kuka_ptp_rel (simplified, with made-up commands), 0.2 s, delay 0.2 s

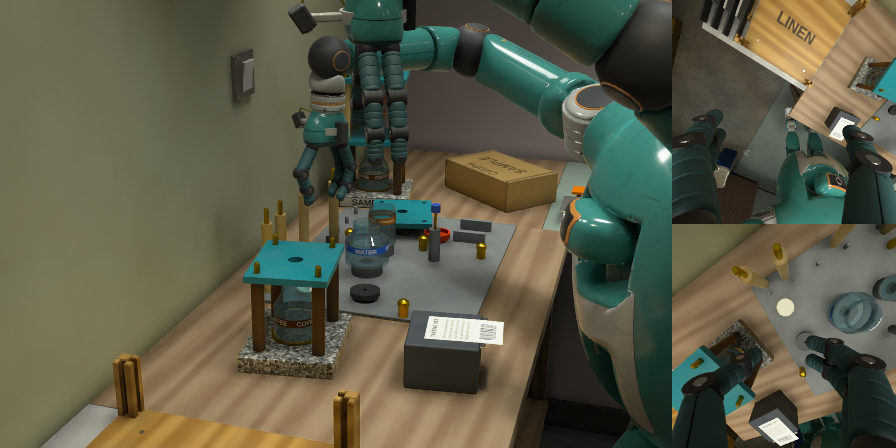R joints 87 95 -66 100 -78 88 -9, 459 -417 204, 6 2 -100, -81 -59 -6, 48, tips 0 -33 145, 12 32 146, -12 32 147. L joints 138 56 -85 62 -60 115 -48, 492 187 468, 0 0 -100, 0 -100 0, 126, tips 0 75 145, 12 -74 147, -12 -74 147. Torso joints 462. Base. Camera 671 1088 703, -14 -93 -34, -99 16 -1

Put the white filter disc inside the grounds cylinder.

R: PTP_REL {A1 -3.07, A2 -2.36, A3 -2.87, A4 -2.86, A5 -1.70, A6 -5.08, A7 5.98}
R: GRIP(48.1)
L: PTP_REL {A1 -0.29, A2 -0.06, A3 -0.06, A4 0.00, A5 0.00, A6 -0.14, A7 -0.07}
SET_torso({t1 0.9})
